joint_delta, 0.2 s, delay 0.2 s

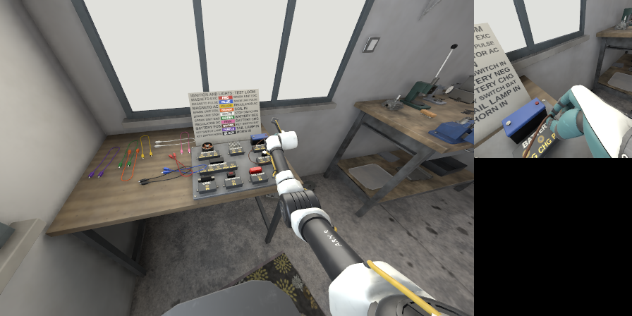R joints 52 14 47 -1 -41 69, 753 -386 79, 61 33 -72, 51 -86 3, 0, tips 15 42 123, 17 52 124, 6 44 70, -10 41 62, -21 39 56. Torso joints 306. Base. Camera 99 -10 594, 72 -20 -67, -25 -97 2

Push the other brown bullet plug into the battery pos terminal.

R496499494498509502500t501508497i501492497m500500495r500501496l500500497 B500500500
